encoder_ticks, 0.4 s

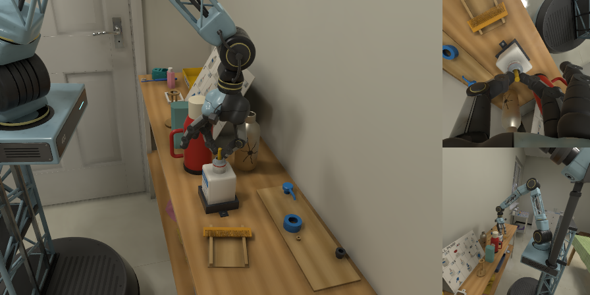R joints 36 25 30 117 -15 47 -148, 593 -102 182, -7 4 -100, -87 49 8, 5, tips 0 -14 176, 30 94 176, 0 14 178, -30 94 176. Torso joints 495. Base. Camera 500 -932 714, 10 84 -53, 100 -9 4
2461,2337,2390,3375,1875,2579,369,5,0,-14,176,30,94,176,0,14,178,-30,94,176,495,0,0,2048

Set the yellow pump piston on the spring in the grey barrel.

2461,2340,2391,3375,1871,2577,363,7,0,-15,176,30,95,176,0,15,178,-30,94,176,495,0,0,2048
